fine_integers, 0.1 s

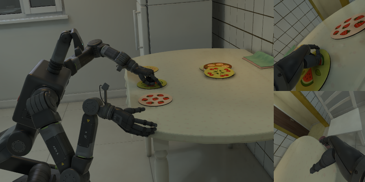R 577 -337 800, 92 32 -24, 27 -93 -23, 96, tips 15 -12 123, 21 106 124, 4 106 125, -13 107 122, -28 104 102. L 638 132 749, 30 -14 -94, -85 42 -33, 0, tips 32 -78 94, 29 -112 121, 5 -40 64, -10 -37 59, -22 -38 54. Camera 503 -1451 1333, 3 94 -35, 100 -6 -8
57745,-33703,80029,-22232,-1156,-16780,9600,1494,-1203,12306,2112,10565,12424,395,10633,12532,-1255,10668,12163,-2814,10436,10223,63804,13165,74920,-15484,24916,-4214,0,3231,-7833,9431,2919,-11157,12105,525,-4017,6419,-977,-3724,5910,-2175,-3764,5427

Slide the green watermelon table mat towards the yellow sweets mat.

57743,-33677,80035,-22235,-1156,-16775,9600,1492,-1200,12307,2112,10562,12425,393,10631,12533,-1256,10666,12164,-2815,10434,10224,63437,14228,74793,-15510,24939,-4137,0,3222,-7828,9432,2829,-10768,12253,525,-4019,6409,-981,-3733,5904,-2152,-3767,5413
